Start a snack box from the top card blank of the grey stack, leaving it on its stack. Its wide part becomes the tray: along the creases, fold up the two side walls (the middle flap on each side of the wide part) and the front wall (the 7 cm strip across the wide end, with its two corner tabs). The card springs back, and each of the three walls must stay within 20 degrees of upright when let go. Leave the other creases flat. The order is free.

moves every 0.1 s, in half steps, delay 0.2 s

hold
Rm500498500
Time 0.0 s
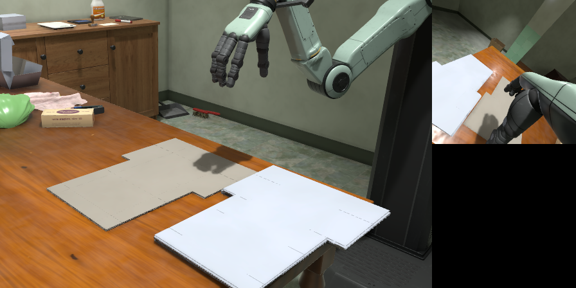C522 R521565523500600500433500426115t519487648i527625649m505626650r484626645e584577571

Ri497500500m500477498r500488501
Ri495500500m501448482r500451492
Ri493500499m502436455r502430465
Rm502453450r503440438
Rm502480464r504472445
hold
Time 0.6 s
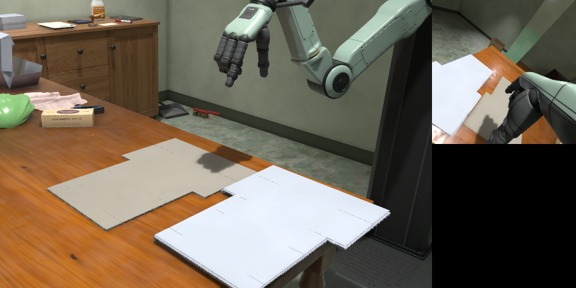C522 R521565523500600500433500426087t519487648i521622649m506563619r484563624e584577571

Rm500498492r500500491
Ri500501500m500499494
R491510504500500502500t500503501i500497500m500500496
R478524510501502504500t500507501i500494500
R470532514501502506500t500510501i500491500
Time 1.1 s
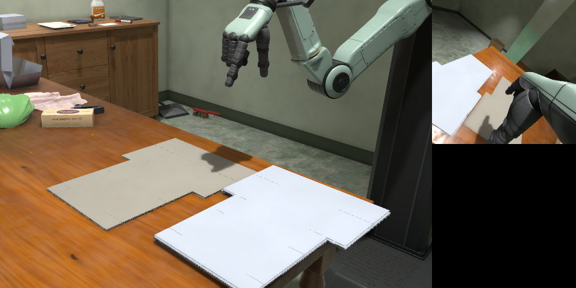C522 R520566523499600500433499426080t520487648i520620650m508552590r487548580e584577572

R468534514501500506500t500511500i500490500
R468534514501502506500t500510500i500490500
R468534514501502506500t500510500i500489498
R468534514500502508500t500510500i500489492
R468534514500502508500t500510496i500491489
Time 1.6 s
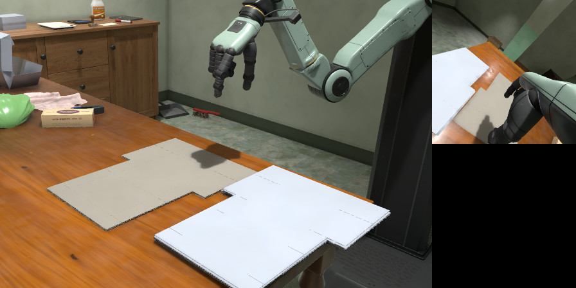C522 R511575527494600501432497427056t520503649i520604650m508553590r487548580e585581576

R468534514501502506500t500511488
R468534516503502507500t501510485i501497492
R475524511501502506500t501506497i500497499m500500499r500500499
R491510504499500504500t500507503i502489494m500500497r500500497
Rt500500498i500500498m500499500r500500499
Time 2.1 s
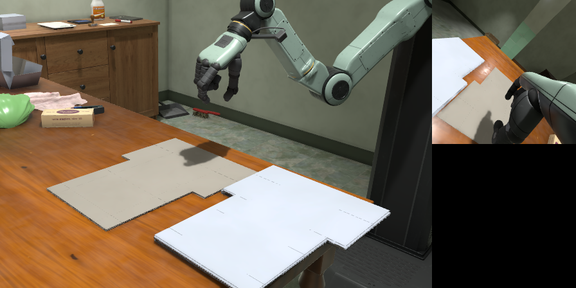C522 R503584530489599502431494428035t521519636i521593637m508553590r487548580e587584579

Rt500502495i500500501m500500501
Rt500506493i500498502m500500498r500500498
R500504500t500510496i501491499m500500496r500500496
R500514500t501507497i501493497e500514500
R500528500t501502499i501498499m500500496r500500497e498528498
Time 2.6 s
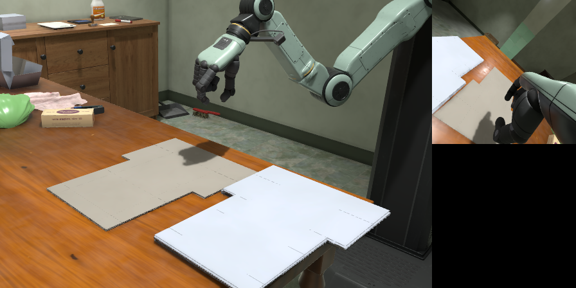C522 R503584531488599502431493428025t521525634i521587636m508552588r487548578e587585580

R500540500t500490500i499510500m500500504r500500505e500540500
R500548500r500500505e502544500
R500550500e504546501
R500544500e502542500
R500540500e500540500
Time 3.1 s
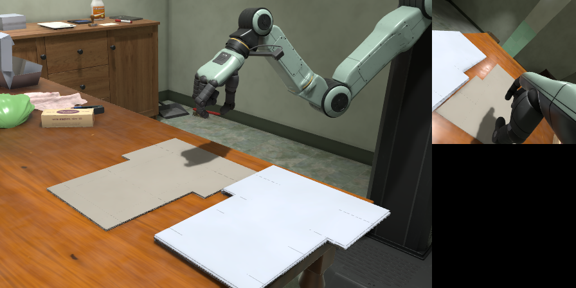C522 R503595531488599502431493428031t521522633i521591634m508552589r487548579e588593580

R500538500e500540498
R500540500e500540498
R500540498e500540498
R500540498e500540498
R500538500e498540500
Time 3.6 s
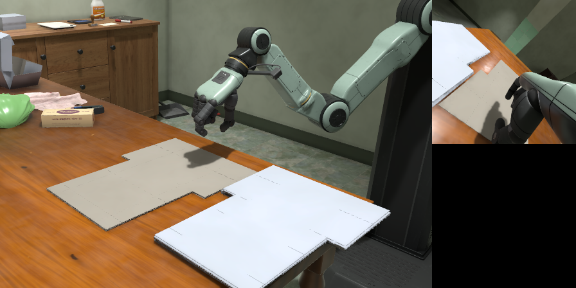C522 R503607531488599502431493428033t521520632i521592634m508552589r487548580e588605580

R500538500e498540500
R500536500e498540500
R500530500e497536497
R500518500e497522497
hold
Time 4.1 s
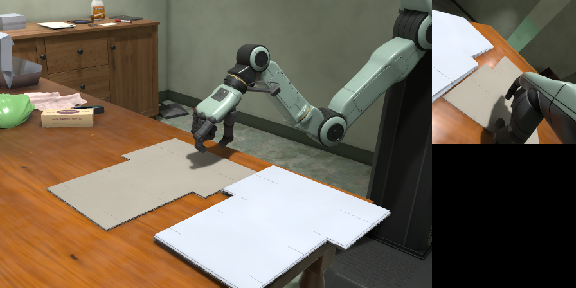C522 R503618530488599502431493428033t521520632i521592634m508552589r487548580e588618580

hold
hold
hold
hold
R503512503
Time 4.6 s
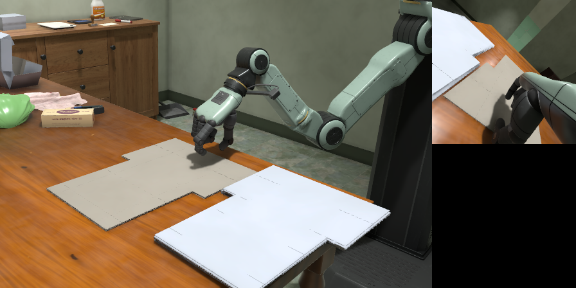C522 R503619530488599502431493428033t521520632i521592634m508552589r487548580e587619579

R507524506
R505522505
R502516502
R500510500
hold
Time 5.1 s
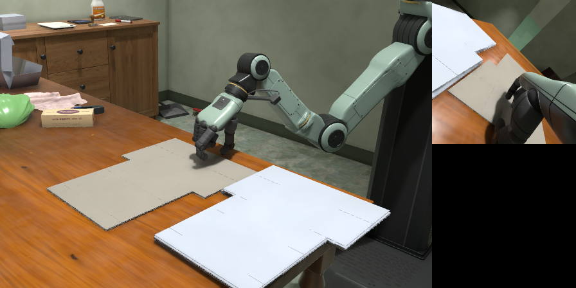C522 R503623531488599502431493428033t521520632i521592634m508552589r487548580e589621581

hold
R500500500
R500502500
R500504500
R500506500
hold
R500504500
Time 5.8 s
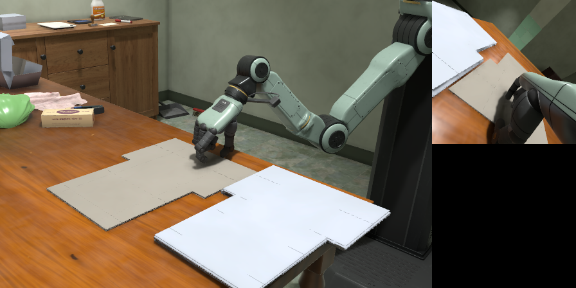C522 R503624531488599502431493428033t521520632i521592634m508552589r487548580e590622581

R500504500
R500506500t499500501
R500506500
R500500500
Rt500499501
hold
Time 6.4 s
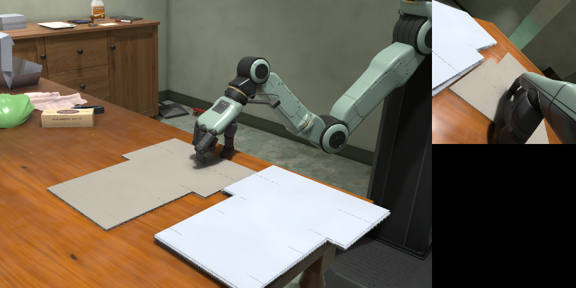C522 R504625531488599502431493428032t520521633i521592634m508552589r487548580e590622581

hold
Rt501499500
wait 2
R502500500
R504498501
R507498506t500498500
R510498510t500499500
R508500510
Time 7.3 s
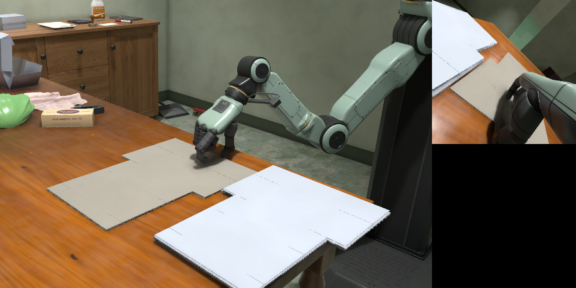C522 R504624531488599502431493428033t521520633i521592634m508552589r487548580e591623581

R505504507t500501500
R502504502
R498502498
R497500497
R497500497
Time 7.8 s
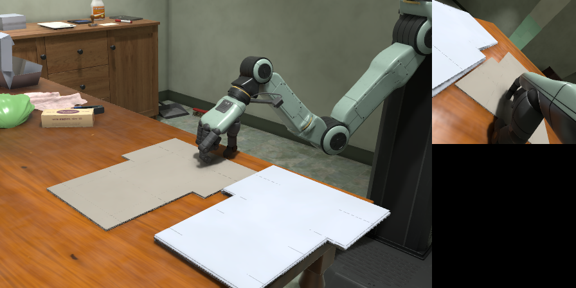C522 R506625533488599502431493428033t521520633i521592634m508552589r487548580e592624582

R497500497
hold
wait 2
R500500498
R498498498
R497498497
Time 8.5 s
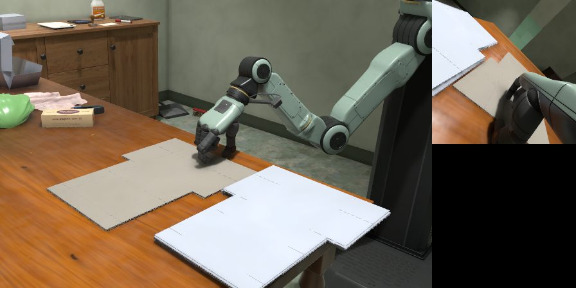C522 R505625533488599502431493428033t521520633i521592634m508552589r487548580e591624582

R497500497
R497500495
R497500495
R497500497
R497500497
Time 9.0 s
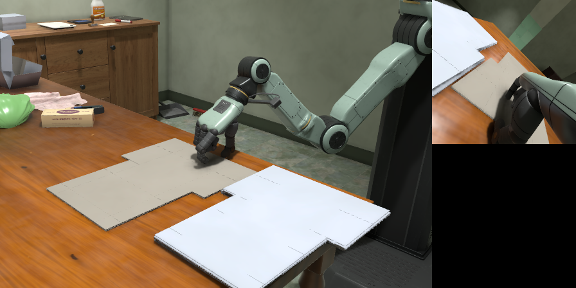C522 R504625532488599502431493428033t521520633i521592634m508552589r487548580e591623581

R498500498t499500500
hold
hold
R498498498
hold
R497500497
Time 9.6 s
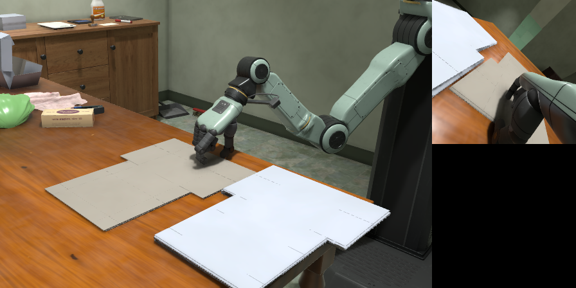C522 R503625531488599502431493428033t521520633i521592634m508552589r487548580e590622581

hold
hold
hold
R502500500t501500500
R505500503
R505500505
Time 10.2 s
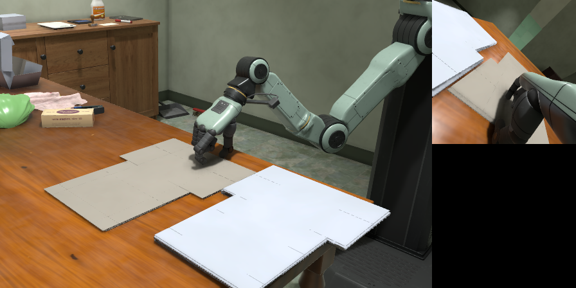C522 R503625531488599502431493428033t521520633i521592634m508552589r487548580e590622581

R503500505
hold
R498502500
R497502497
R498500498
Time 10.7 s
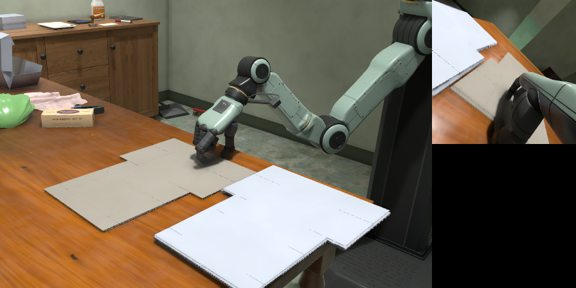C522 R504625531488599502431493428033t521520633i521592634m508552589r487548580e591623581

hold
R500500498t499500500
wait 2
R502498502
hold
R502498502
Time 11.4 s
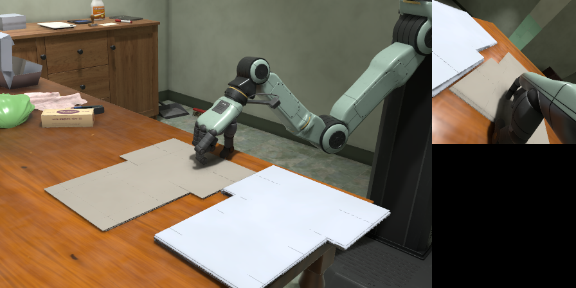C522 R503625531488599502431493428033t521520633i521592634m508552589r487548580e590622581

R500498500
hold
R498500498
hold
hold
hold
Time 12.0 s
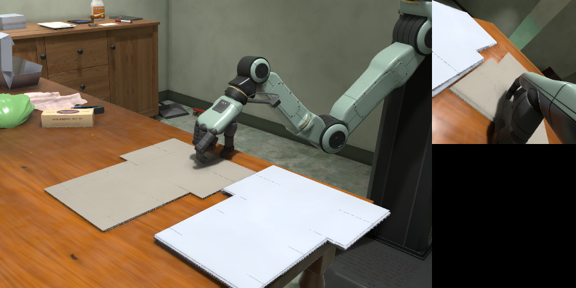C522 R503624531488599502431493428033t521520633i521592634m508552589r487548580e590622581

R498498498
R497498497
R497500497
R497500497
R497498495
hold
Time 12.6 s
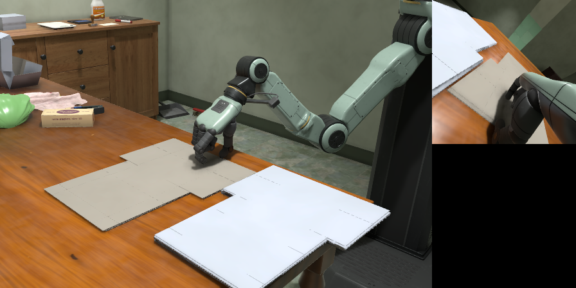C522 R503624530488599502431493428033t521520633i521592634m508552589r487548580e590622580

hold
R500500500
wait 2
R505500505
R509500508
R507502508
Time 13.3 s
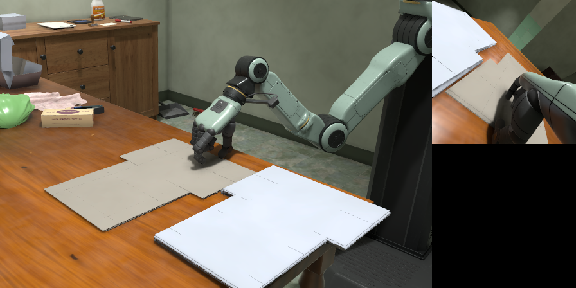C522 R502624530488599502431493428033t521520633i521592634m508552589r487548580e590621580

R503502505
hold
R498500498
hold
R498500498
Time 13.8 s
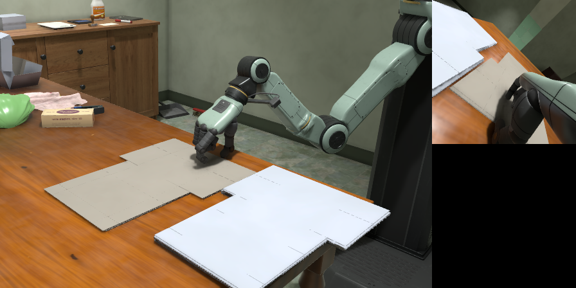C522 R504625531488599502431493428033t521520633i521592634m508552589r487548580e591623581

hold
hold
hold
R498500498
R497500497
R497498497
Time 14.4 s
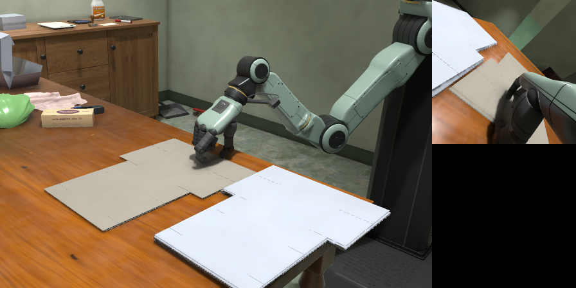C522 R503625531488599502431493428033t521520633i521592634m508552589r487548580e590622581

R497498497
R497500495
R497500495
hold
R498500498
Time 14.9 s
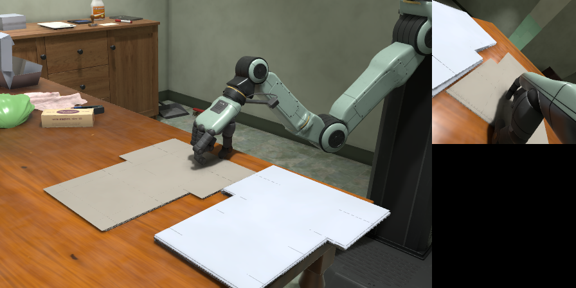C522 R502624530488599502431493428033t521520633i521592634m508552589r487548580e590622580

R498500498
hold
hold
R503500505
R507500508
R507500506
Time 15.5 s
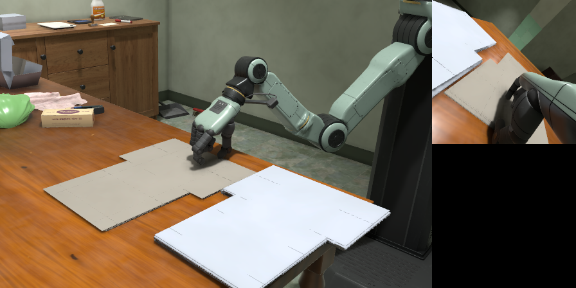C522 R502624529488599502431493428033t521520633i521592634m508552589r487548580e589621580

R505500505
R502500502
R498500498
hold
R498500498
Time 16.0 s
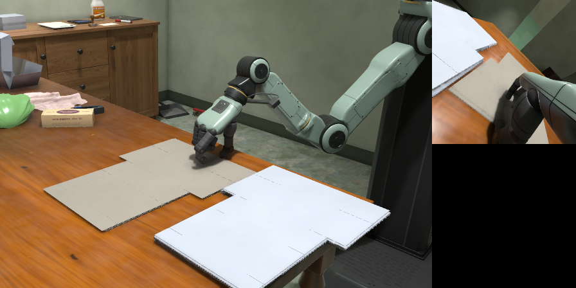C522 R503625531488599502431493428033t521520633i521592634m508552589r487548580e590622581

R497500497
R497500497
R497502495
R497502495
Rt501500500
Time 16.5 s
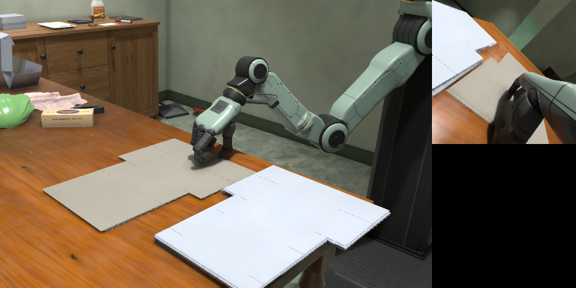C522 R502625530488599502431493428033t521520633i521592634m508552589r487548580e590621580

hold
R500500500
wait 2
R502498502497500503500
R505496505495500505500
R512496513
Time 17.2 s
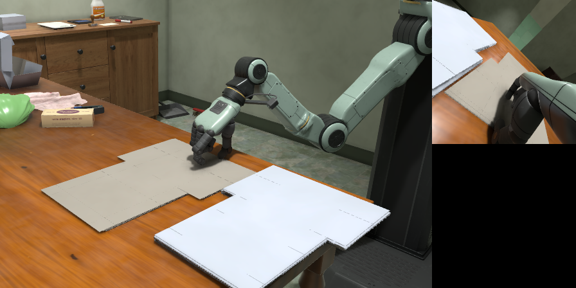C522 R502624530487599501431492428033t521520633i521592634m508552589r487548580e590622580

R515498515
R512504513
R507508508
R502504502
R497500497
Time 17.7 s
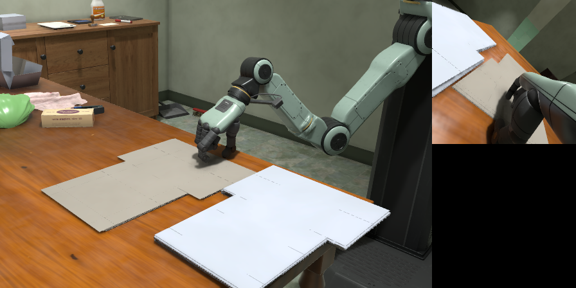C522 R505625533485599500431490428033t521520633i521592634m508552589r487548580e593625583

hold
R497500497
R497500497
R497500495
hold
